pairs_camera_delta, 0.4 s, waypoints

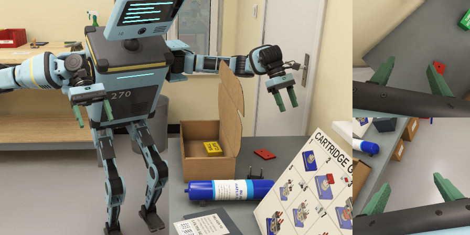R -257 10 1098, 37 88 -30, -85 20 -49, 86. L 433 -43 1319, 32 95 -5, -81 25 -52, 64. Base. Camera 616, 0 -93 -36

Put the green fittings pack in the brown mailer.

R: position x=+0 y=+0 z=+0 rotation rx=+0.0 ry=+0.0 rz=+0.1 | L: position x=+0 y=+0 z=+0 | base forward=+9 left=+66 turn_left=-11.2
